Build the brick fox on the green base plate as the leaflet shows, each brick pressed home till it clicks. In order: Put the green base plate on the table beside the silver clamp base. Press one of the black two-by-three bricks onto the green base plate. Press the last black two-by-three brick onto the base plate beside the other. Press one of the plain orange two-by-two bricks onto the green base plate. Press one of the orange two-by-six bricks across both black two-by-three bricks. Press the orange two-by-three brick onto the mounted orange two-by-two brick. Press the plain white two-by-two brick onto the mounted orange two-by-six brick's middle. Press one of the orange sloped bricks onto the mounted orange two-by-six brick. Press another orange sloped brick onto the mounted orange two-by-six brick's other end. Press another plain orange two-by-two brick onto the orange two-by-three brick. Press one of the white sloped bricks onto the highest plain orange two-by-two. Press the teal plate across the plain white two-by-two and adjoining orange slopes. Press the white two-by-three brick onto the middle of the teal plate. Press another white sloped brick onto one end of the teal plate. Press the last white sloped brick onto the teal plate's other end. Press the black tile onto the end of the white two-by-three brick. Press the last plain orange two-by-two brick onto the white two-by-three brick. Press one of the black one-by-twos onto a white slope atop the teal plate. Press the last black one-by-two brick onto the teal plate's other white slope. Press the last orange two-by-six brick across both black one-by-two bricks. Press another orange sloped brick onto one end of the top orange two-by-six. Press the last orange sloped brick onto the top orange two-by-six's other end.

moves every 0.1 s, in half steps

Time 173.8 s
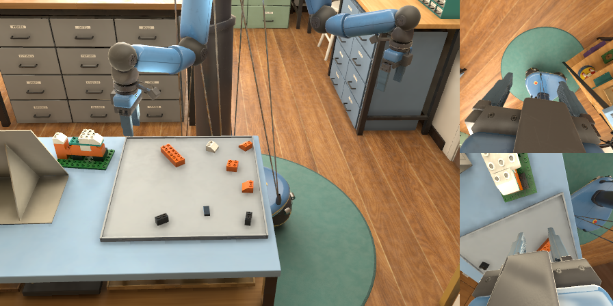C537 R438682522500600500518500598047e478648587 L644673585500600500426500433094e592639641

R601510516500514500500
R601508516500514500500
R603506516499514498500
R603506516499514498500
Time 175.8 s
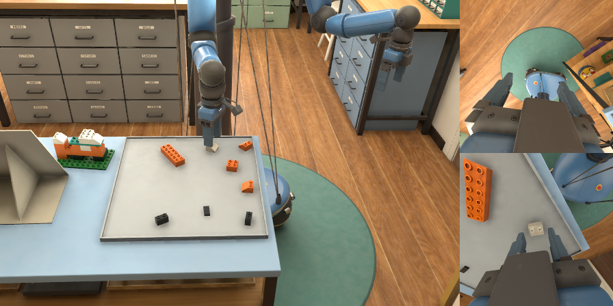C537 R495697531500600500539500592047e483648610 L644673585500600500426500433094e592639641

R501526502
R500526500
R500526500500500500474
R500520500
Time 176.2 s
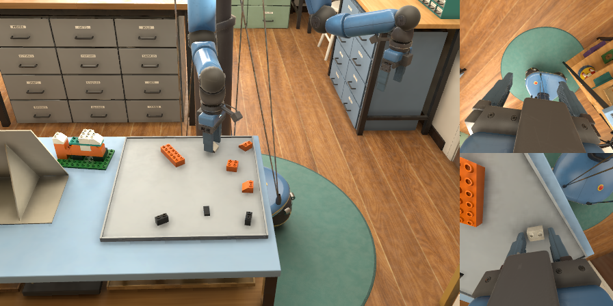C537 R495703532500600500539500592047e483648610 L644673585500600500426500433094e592639641

R500512500
hold
hold
R500502500500500500465
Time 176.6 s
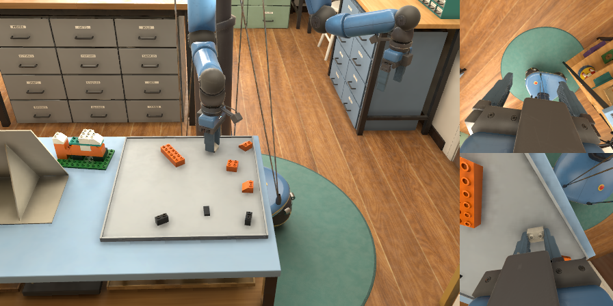C537 R495703532500600500539500592031e483648611 L644673585500600500426500433094e592639641

hold
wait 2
R500482500
R497462499
R483450497500492500500
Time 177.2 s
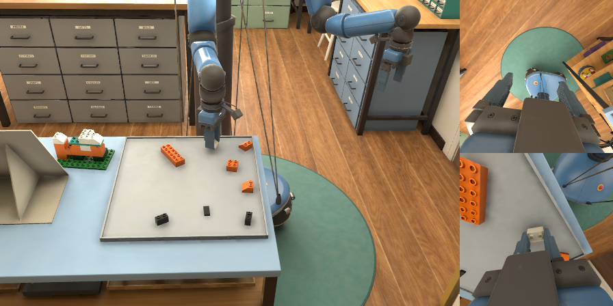C537 R495699532500600500539500592030e483648610 L644673585500600500426500433094e592639641

R466446497500480500500
R445454494500460500500
R426466491500442500500
R423476490501432502500
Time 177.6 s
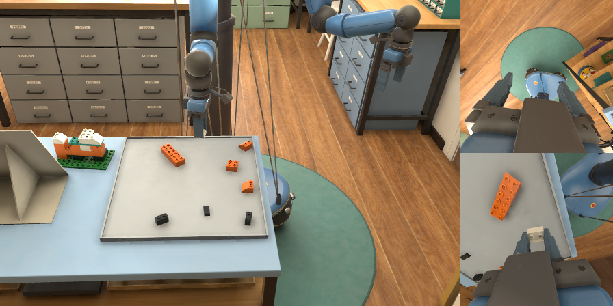C537 R483688530501600500511500599030e485648608 L644674585500600500426500433094e592639641

R427484490501430502500
R430488490499430503500
R434488492499432503500
R437488493501430502500
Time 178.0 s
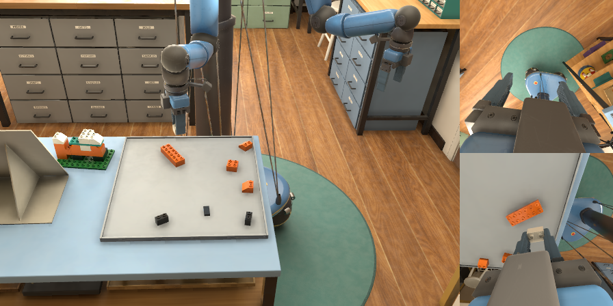C537 R468685528500600500459500591030e486649603 L644673585500600500426500433094e592639641

R438490492500430500500
R439496493500430500500
R439500493501430502500
R441500492499430503500
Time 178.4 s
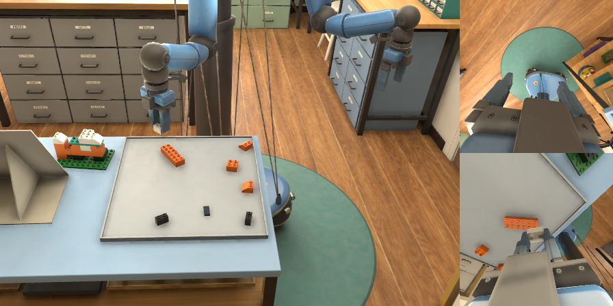C537 R454683527501600500418500558030e484649597 L644673585500600500426500433094e592639641

R444500493498430501500
R444500493500430500500
R444500493501432502500
R444498493501432502500
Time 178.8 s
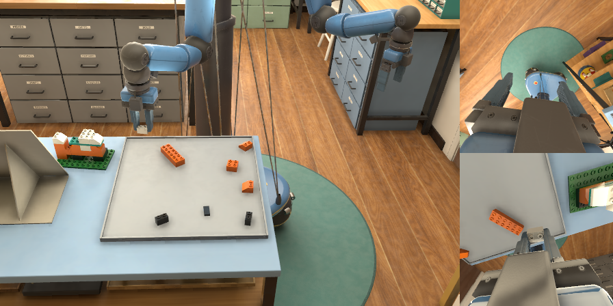C537 R442682525500600500400500508030e480648591 L644673585500600500426500433094e592639641

R442496494500430500500
R441496492498430501500
R441496492498430501500
R439494493501430502500
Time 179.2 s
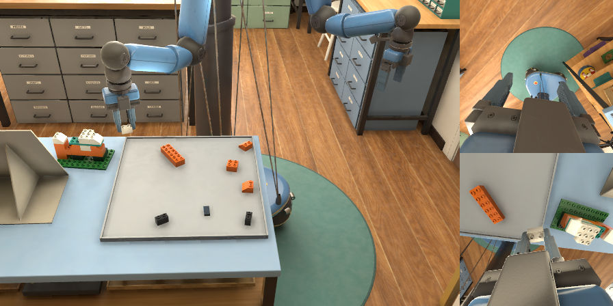C537 R429681523500600500410500456030e474647585 L644673585500600500426500433094e592639641

R438490494501430502500
R437488493500430500500
R433488491498432501500
R428484491498432501500
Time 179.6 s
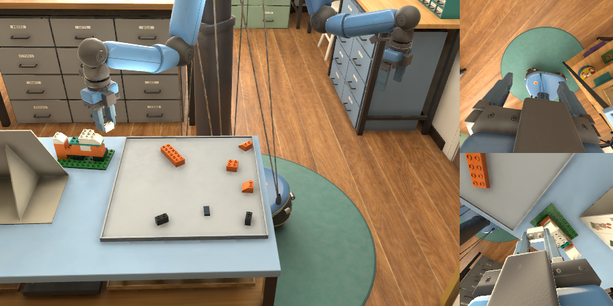C537 R415679522500600500445500417030e466644578 L644673585500600500426500433094e592639641

R426480491500432500500
R428484491500438500500
R431494492499448503500
R441514492499470503500
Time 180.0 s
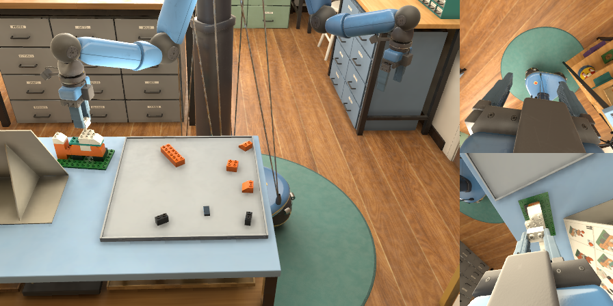C537 R399675520500600500488500401030e455639572 L644673585500600500426500433094e592639641

R455528495500490500500
R476528497
R493520500
R500512500
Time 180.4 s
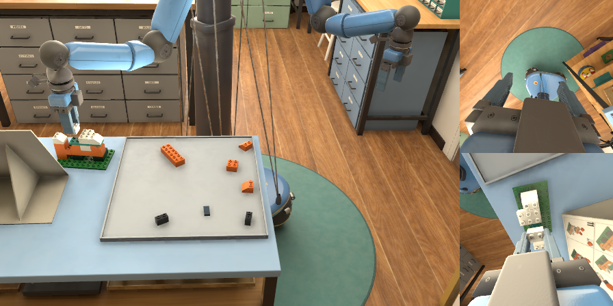C537 R392680519500600500493500400030e451637570 L644673585500600500426500433094e592639641

R501508502
hold
hold
hold
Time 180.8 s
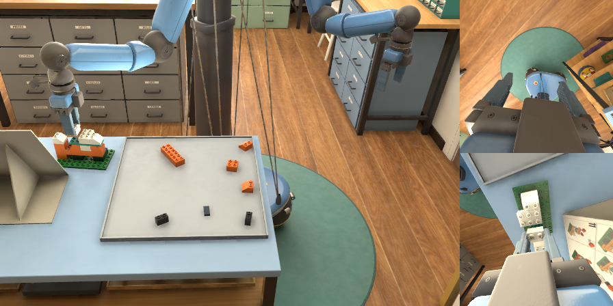C537 R392681519500600500492500400030e452638570 L644673585500600500426500433094e592639641

R500512500
R500520500
R502520499
R503516501
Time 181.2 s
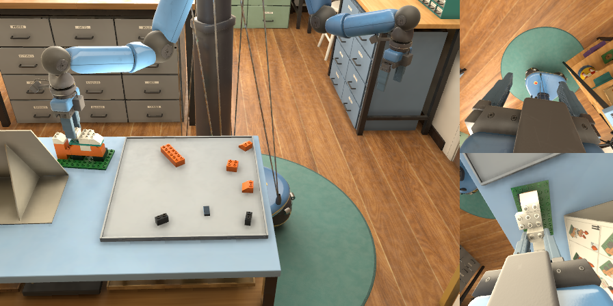C537 R393684519500600500492500400030e452638571 L644673585500600500426500433094e592639641

R501514502
R500512500
R500510500
R500512500
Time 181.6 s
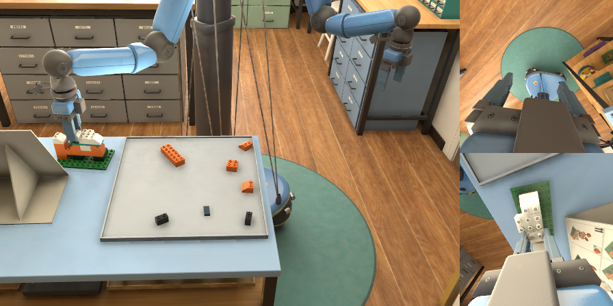C537 R393686519500600500492500400030e453638571 L644673585500600500426500433094e592639641

R500516500
R500518500
R500520500
R500520500
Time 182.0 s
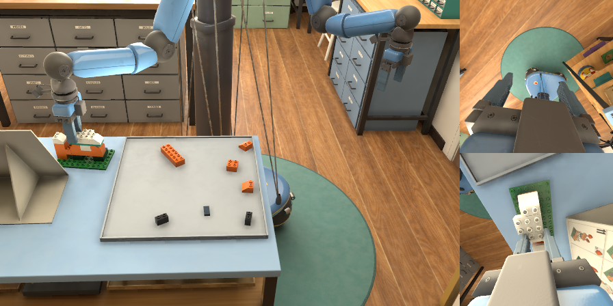C537 R393688519500600500492500400030e453638571 L644674585500600500426500433094e592639641

hold
hold
R500512500
R501506502
R501504502
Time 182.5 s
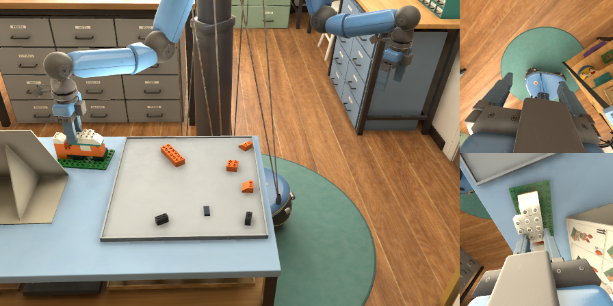C537 R393688519500600500492500400030e453638571 L644674585500600500426500433094e592639641

hold
R500504500500500500500
hold
R500504500500500500510
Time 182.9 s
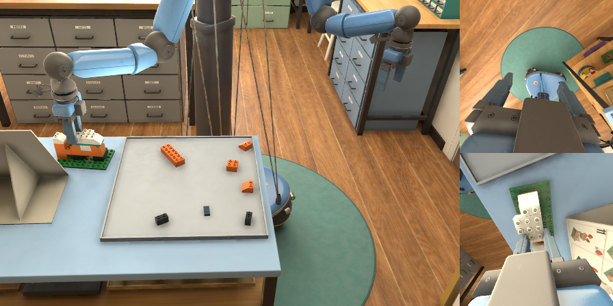C537 R393688519500600500492500400030e453638571 L644673585500600500426500433094e592639641

R500504500500500500509
hold
hold
hold
hold
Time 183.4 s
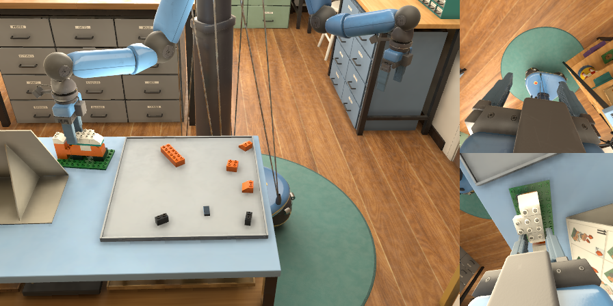C537 R393688519500600500492500400039e453638571 L644673585500600500426500433094e592639641

R500498500
R500482500
R503466498500500500508
R518458488
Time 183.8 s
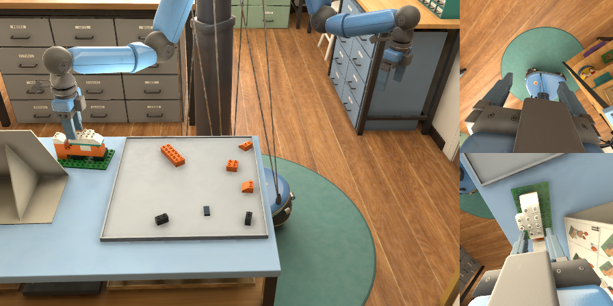C537 R394683518500600500492500400039e453638571 L644673585500600500426500433094e592639641

R538458478500498500500
R563472464500496500500
R581486452500496500500
R590496448502496499500
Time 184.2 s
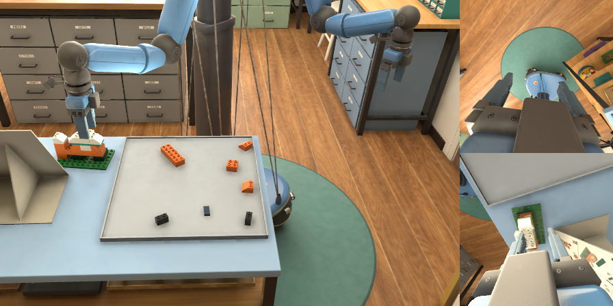C537 R409677510499600500495500400047e458639569 L644673585500600500426500433094e592639641

R592502446502494499500
R592508446499494498500
R590512448499494498500
R590514448500492500500
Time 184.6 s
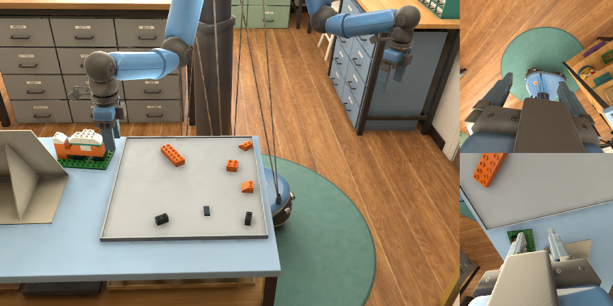C537 R429678498500600500500500400047e466640566 L644673585500600500426500433094e592639641

R589514446500492500500
R589514446499494498500
R589514446499494498500
R590516448499492498500
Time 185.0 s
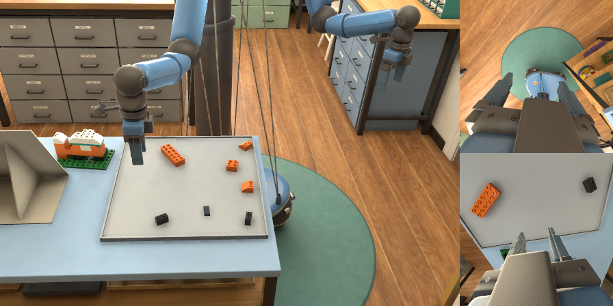C537 R449681486500600500505500400047e472640561 L644673585500600500426500433094e592639641

R590516448499492498500
R590514448500494500500
R590514448500494500500
R589514446499494498500
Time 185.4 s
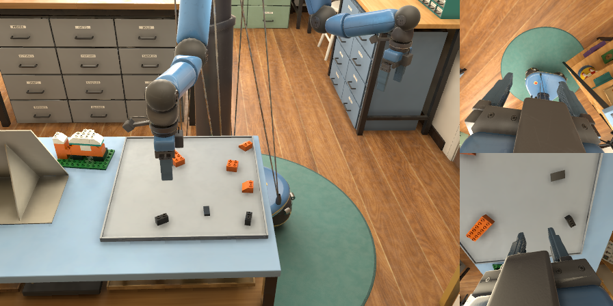C537 R469684474500600501510501401047e478636554 L644673585500600500426500433094e592639641

R589516446499494498500
R588520449
R584526452497496499500
R564536463
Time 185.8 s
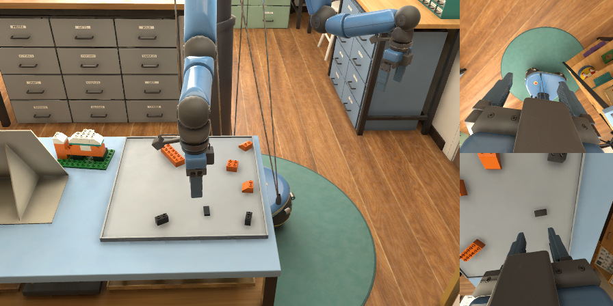C537 R488689463500600500514500401047e486630544 L644673585500600500426500433094e592639641

R541540474
R518532488
R505520497
R498512501500500500500
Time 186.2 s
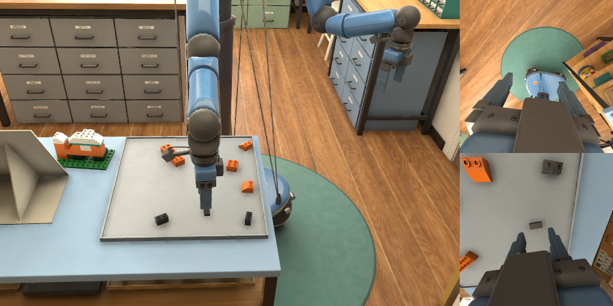C537 R492695461500600500514500401047e488627540 L644673585500600500426500433094e592639641

R498508501
hold
hold
hold
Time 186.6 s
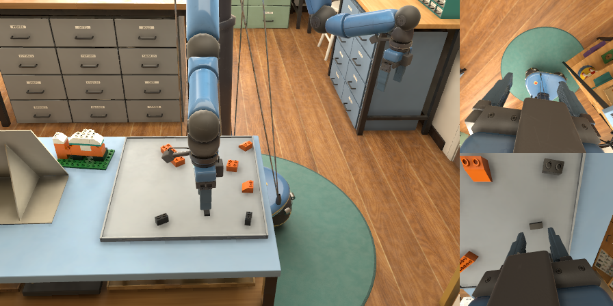C537 R492695461500600500514500401047e488627540 L644674585500600500426500433094e592639641

R499514498
R498526501500502500500
R498528501
R500528500
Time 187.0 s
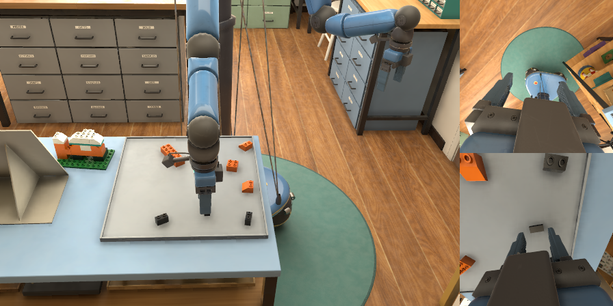C537 R492700461500600500513500401047e488627539 L644673585500600500426500433094e592639641

R501528497
R500526500500500500474
R500520500
R500512500
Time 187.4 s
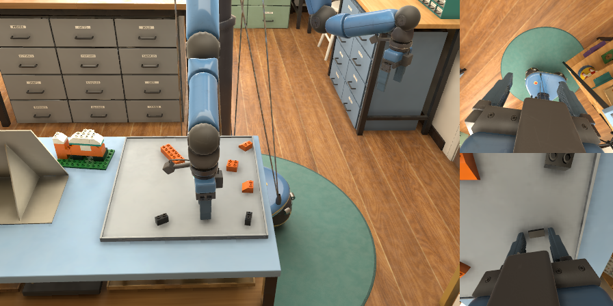C537 R492704461500600500513500401047e488625538 L644673585500600500426500433094e592639641

R499506498
hold
hold
R502502499500500500490
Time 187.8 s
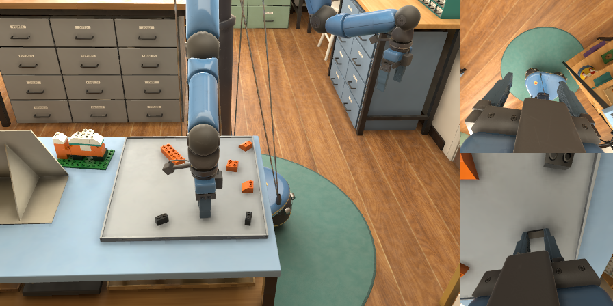C537 R492705461500600500513500401031e488625538 L644673585500600500426500433094e592639641

R502502499500500500490
hold
hold
R500482500
R497462502
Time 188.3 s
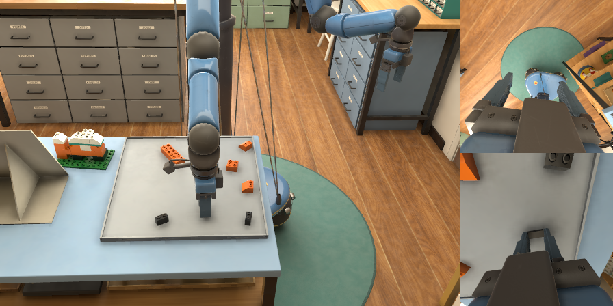C537 R492703461500600500513500401031e488625538 L644674585500600500426500433094e592639641

R487452509500504500500
R472448519500510500500
R450454537500522500500
R429466552502534499500
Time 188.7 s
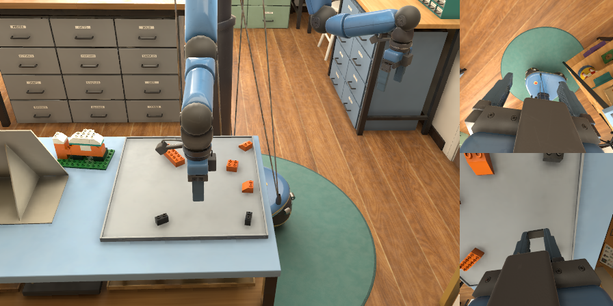C537 R486691465500600499504499400031e485632546 L644674585500600500426500433094e592639641

R416476561502542499500
R414482562502548499500
R414484562501552502500
R413484560501556502500
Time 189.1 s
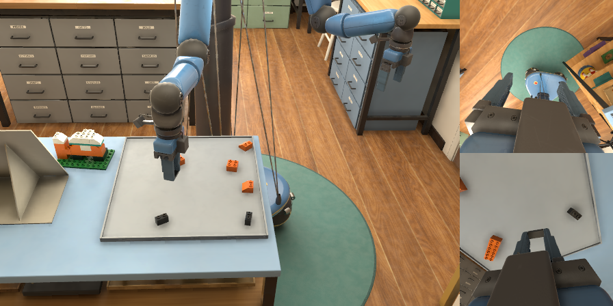C537 R467686479500600499469499405031e479639557 L644673585500600500426500433094e592639641

R414484562500558500500
R414484562502558499500
R414486562503560501500
R414486562503560501500
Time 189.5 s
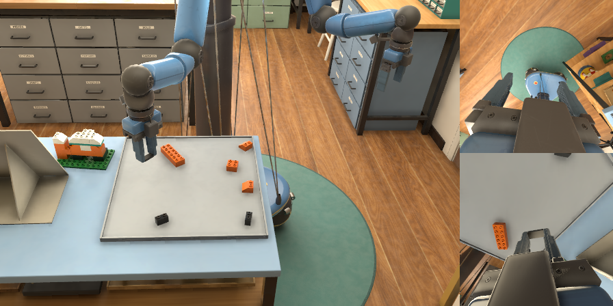C537 R448682492500600500431500428031e474642566 L644673585500600500426500433094e593639641

R413484560501560502500
R413484560501558502500
R414488562500556500500
R416490561500554500500
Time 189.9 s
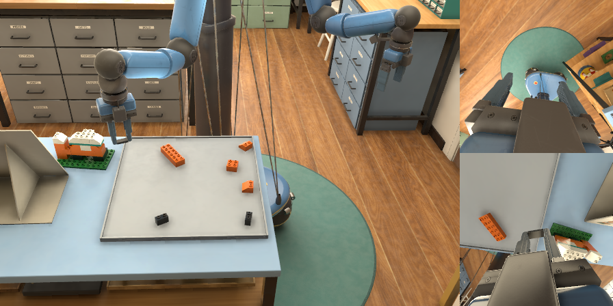C537 R429678505500600499406500465031e468643572 L644673585500600500426500433094e592639641

R414494562501552502500
R414500562501548502500
R417500560500540500500
R423498553500530500500
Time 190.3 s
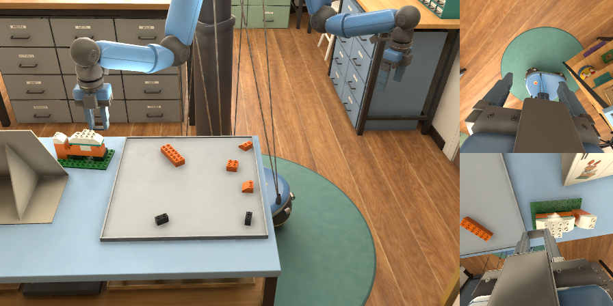C537 R410677519500600499400500501031e463643575 L644673585500600500426500433094e592639641

R442506540501516502500
R464516525
R484518511
R495516503
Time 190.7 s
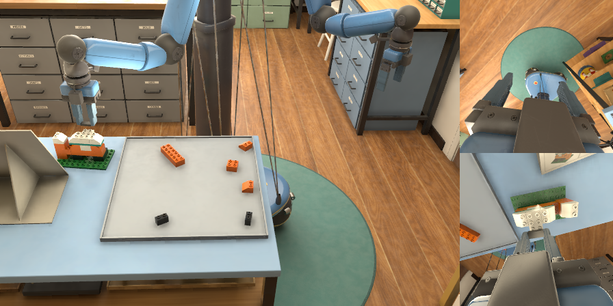C537 R401679525500600500400500508031e459642577 L644673585500600500426500433094e592639641

R500512500
R500508500
hold
hold
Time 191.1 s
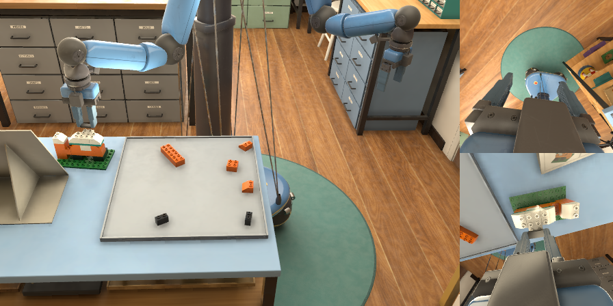C537 R401680525500600500400500508031e460642577 L644673585500600500426500433094e592639641

hold
hold
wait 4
R501508502
R502514503
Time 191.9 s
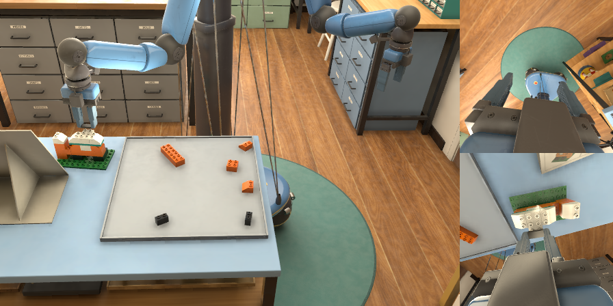C537 R401681526500600500400500508031e460642577 L644673585500600500426500433094e592639641

R501516502
R500514500
R500510500
R498508501
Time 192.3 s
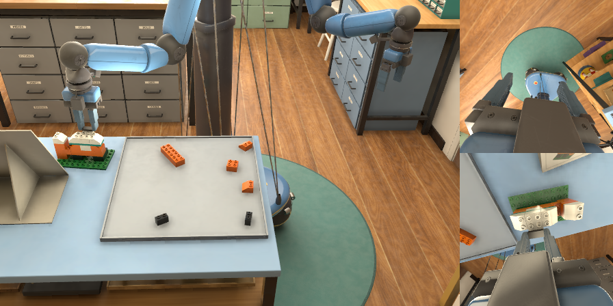C537 R402683526500600500400500507031e460643577 L644673585500600500426500433094e592639641

hold
hold
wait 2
R497506499
R496506501
